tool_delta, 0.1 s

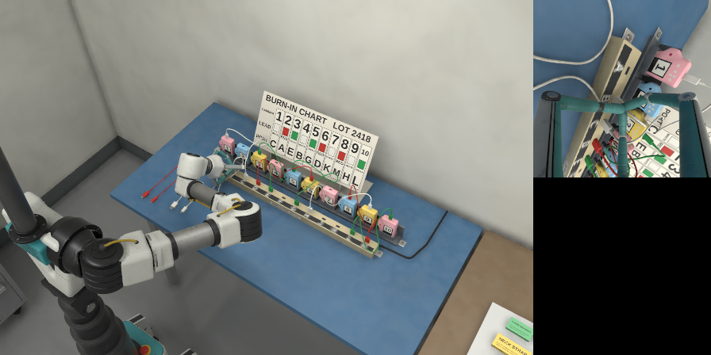R -173 1479 1340, 44 70 57, 48 -72 51, 0, tips 0 -2 163, 7 5 167, -7 5 167. Base. Camera 2300, -3 75 66, 100 4 0

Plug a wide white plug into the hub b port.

R498494505500500500501t500503499i490493494m510493494
